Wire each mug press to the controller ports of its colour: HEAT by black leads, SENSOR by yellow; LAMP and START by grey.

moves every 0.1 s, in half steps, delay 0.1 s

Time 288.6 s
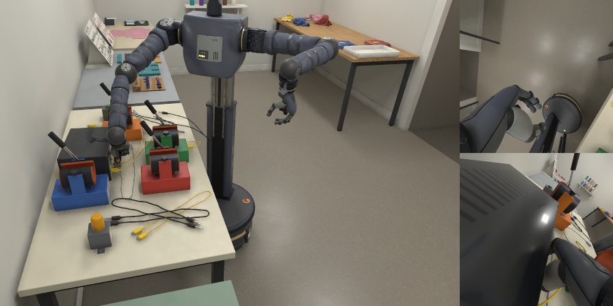C532 R381718582493600499481500598011t507536623i525560625m508563626r490543556l478542551e391628623 L550645560445574539421438507027t515474624i524432626m506432625r490460566l478461560e603589608

R512500503
R517500504
R517498504
R515500504
R510500502
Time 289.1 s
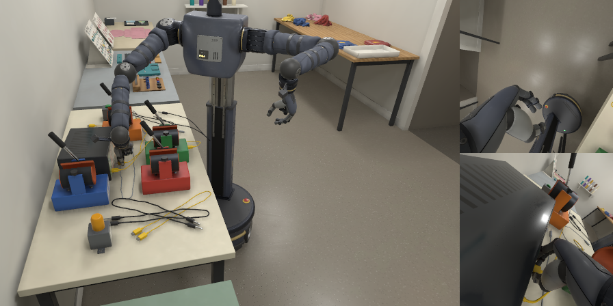C532 R385718582493600499481500598010t507536623i525560625m508563626r490543556l478542551e390627623 L550645560445574539421438507027t515474624i524432626m506432625r490460566l478461560e603589608

Rt512529487
hold
hold
hold
R501484517500496500500
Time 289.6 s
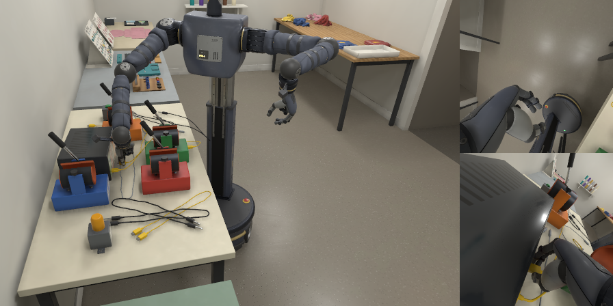C532 R386718582493600499481500598011t508536623i525561625m508563626r490543556l478542551e390627623 L550645560445574539421438507027t515474624i524432626m506432625r490460566l478461560e603589608

R501470537500490500500
R495468559499480503500
R494476572499468503500
R502490560499454503500
R512504534501448502500
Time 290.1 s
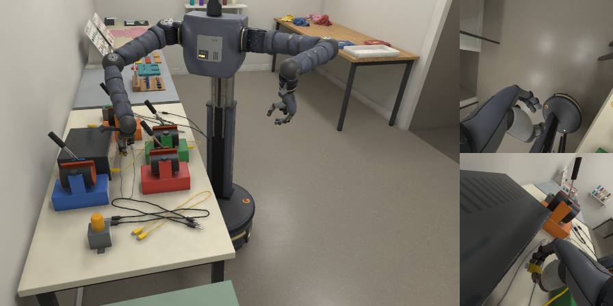C532 R385712595492600496463500593011t508536623i525561625m508563626r490543556l478542551e376619630 L549645560445574539421438507027t515474624i524432626m506432625r490460566l478461560e603589608

R518506512501456502500
R515504500500470500500e506490489
R508502499500486500500e505492491
hold
R501500502500500500500
